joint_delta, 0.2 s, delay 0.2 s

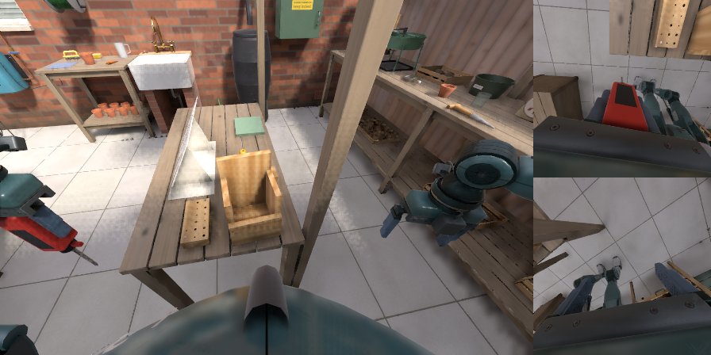R joints 85 82 -91 127 86 -86 56, 333 -331 237, -2 0 -100, -18 -98 0, 110. L joints 112 96 -99 127 -83 101 -148, 296 400 321, -1 -1 -100, 1 -100 1, 42. Torso joints 482. Base. Head 0 44. Camera 111 1 634, 72 0 -69, 0 -100 0

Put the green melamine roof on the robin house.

R500501500500500501499500 L501499502501501502502490 B506462524
